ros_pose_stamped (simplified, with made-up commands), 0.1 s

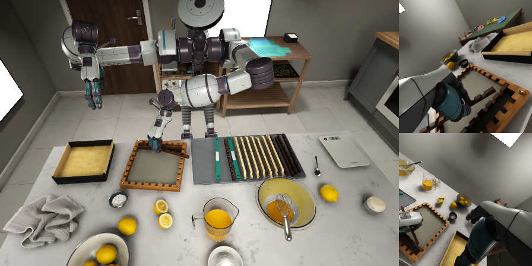R 573 -475 364, 0 -1 -100, 100 0 0, 119, tips 21 -14 152, 30 130 154, 6 130 155. L 621 -268 67, 9 -2 -100, -90 42 -9, 6, tips 21 -45 153, 29 -71 154, 5 -72 154. Base. Camera 1414 -140 913, -71 8 -70, 10 99 0
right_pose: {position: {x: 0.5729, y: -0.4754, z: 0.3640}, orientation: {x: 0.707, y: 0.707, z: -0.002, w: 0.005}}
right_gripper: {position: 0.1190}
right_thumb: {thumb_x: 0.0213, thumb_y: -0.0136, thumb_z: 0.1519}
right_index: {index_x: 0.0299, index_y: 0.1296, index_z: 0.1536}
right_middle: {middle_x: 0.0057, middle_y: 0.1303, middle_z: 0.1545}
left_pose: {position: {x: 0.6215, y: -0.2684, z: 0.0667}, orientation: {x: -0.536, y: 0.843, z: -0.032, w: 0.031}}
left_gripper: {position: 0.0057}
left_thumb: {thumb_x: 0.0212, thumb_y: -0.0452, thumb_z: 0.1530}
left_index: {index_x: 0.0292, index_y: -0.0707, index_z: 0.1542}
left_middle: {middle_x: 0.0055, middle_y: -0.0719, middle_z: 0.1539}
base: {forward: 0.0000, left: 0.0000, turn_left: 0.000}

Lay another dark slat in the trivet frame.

right_pose: {position: {x: 0.5727, y: -0.4753, z: 0.3636}, orientation: {x: 0.707, y: 0.707, z: -0.001, w: 0.004}}
left_pose: {position: {x: 0.6200, y: -0.2915, z: 0.0658}, orientation: {x: -0.596, y: 0.801, z: -0.027, w: 0.043}}
left_gripper: {position: 0.0000}
left_thumb: {thumb_x: 0.0225, thumb_y: -0.0550, thumb_z: 0.1501}
left_index: {index_x: 0.0290, index_y: -0.0640, index_z: 0.1518}
left_middle: {middle_x: 0.0057, middle_y: -0.0691, middle_z: 0.1526}
base: {forward: 0.0001, left: 0.0001, turn_left: 0.000}
